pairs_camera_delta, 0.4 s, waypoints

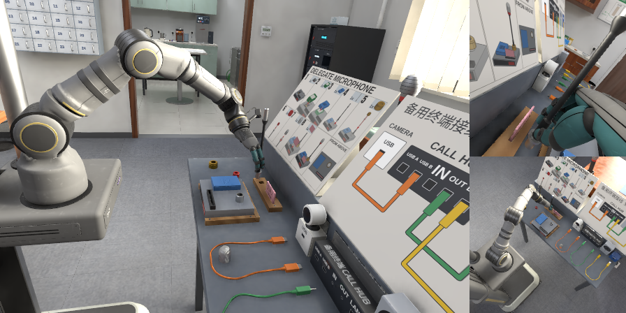R 69 25 834, 26 89 37, 23 32 -92, 4, tips 13 33 104, 20 50 105, 5 49 105. Base. Camera 1266, 8 -90 -42

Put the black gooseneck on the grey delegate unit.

position x=-49 y=+18 z=-92 rotation rx=-0.7 ry=+2.8 rz=+3.6 grip=-4 thumb thumb_x=+1 thumb_y=+13 thumb_z=-5 index index_x=-1 index_y=-6 index_z=-2 middle middle_x=-1 middle_y=-7 middle_z=-3 | base forward=+0 left=+0 turn_left=+0.0
